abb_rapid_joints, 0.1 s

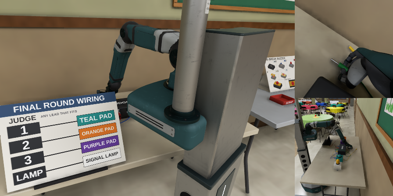R joints 8 77 77 -13 19, 707 -62 -6, 8 19 -98, 92 -39 0, 0, tips 17 36 105, 19 58 106, 6 43 67. Torso joints 738. Base. Camera -287 526 583, 64 -65 -41, -70 -71 4
MoveAbsJ [7.7,77.4,77.3,-13.3,19.4], vmax, fine, tool0;
g_MoveTo 0.0;
Set_thumb [17.1,35.7,104.7];
Set_index [19.4,57.6,106.4];
Set_middle [6.2,43.4,67.0];
Set_torso [737.8];
Set_base [0.0,0.0,0.0];

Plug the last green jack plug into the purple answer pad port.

MoveAbsJ [7.7,75.2,79.2,-13.0,19.4], vmax, fine, tool0;
Set_thumb [19.9,51.7,96.2];
Set_index [21.7,41.6,96.9];
Set_middle [6.2,43.4,64.0];
Set_base [0.1,0.0,0.0];
